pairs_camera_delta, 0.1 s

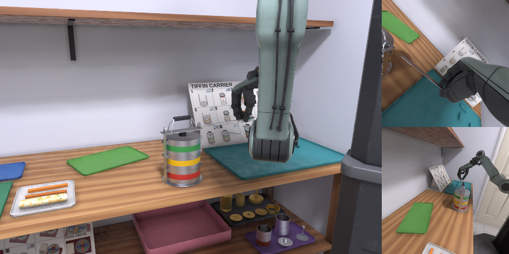R 190 -37 1095, 4 94 33, -54 -26 80, 4, tips 19 45 149, 31 68 150, 8 68 150, -13 45 71. Base. Camera 433, 1 -97 -26

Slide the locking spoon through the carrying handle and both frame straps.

position x=-9 y=+1 z=-7 rotation rx=-0.6 ry=-1.0 rz=+0.2 grip=-4 thumb thumb_x=+1 thumb_y=+13 thumb_z=-4 index index_x=-2 index_y=-7 index_z=-3 middle middle_x=+0 middle_y=-6 middle_z=-3 ring ring_x=+0 ring_y=+0 ring_z=+0
